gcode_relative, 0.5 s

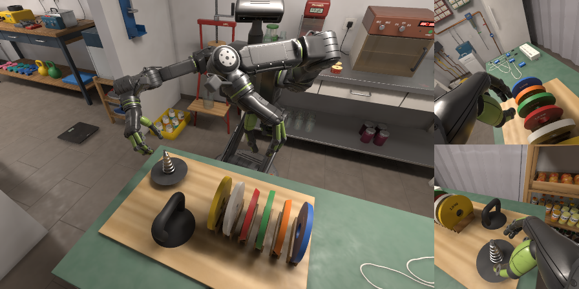R 600 -83 150, -18 60 -78, 95 30 0, 62, tips 15 8 124, 23 85 125, 6 85 125, -10 41 65, -21 39 60. L 564 282 278, 23 19 -96, 19 -97 -14, 19, tips 15 -30 124, 23 -64 125, 6 -64 126, -10 -40 67, -21 -39 60. Base. Camera 941 396 637, -62 -41 -67, -54 84 -1

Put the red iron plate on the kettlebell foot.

T1 G91 G1 X-96.2 Y46.4 Z30.0 A6.9 B1.9 C-1.2 S62.4
T2 G91 G1 X3.2 Y0.8 Z-2.6
